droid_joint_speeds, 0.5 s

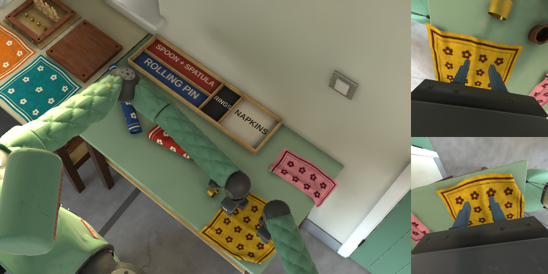R joints 67 71 -94 121 70 -73 -36, 581 -384 63, 0 1 -100, -100 0 0, 42. L joints 73 6 -99 99 70 -82 6, 581 -232 62, 0 0 -100, 100 0 0, 43. Torso joints 734. Base. Camera 16 -562 1809, 36 30 -88, 64 -77 0

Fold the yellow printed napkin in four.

[-0.10, -0.04, -0.04, -0.05, -0.10, 0.10, 0.03, 0.62, -0.07, -0.02, -0.08, -0.04, -0.08, 0.08, 0.02, 0.61, 0.001, 0.000, 0.000, 0.000]
